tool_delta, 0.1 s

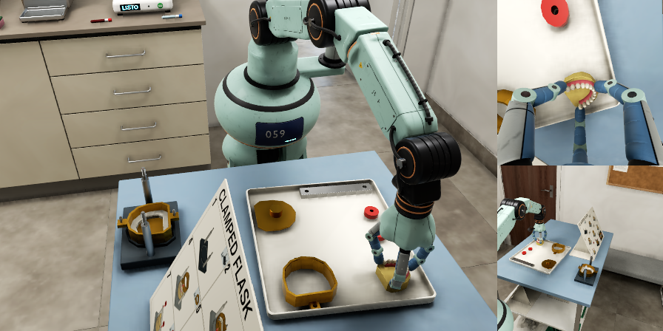R 268 654 563, -1 100 0, 71 1 -71, 49, tips 0 -32 146, 28 17 147, -29 16 147. Base. Camera 693, -1 59 81, 100 1 0

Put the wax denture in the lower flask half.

R499492486500500500485t500511497i486491494m514492494 B500500500
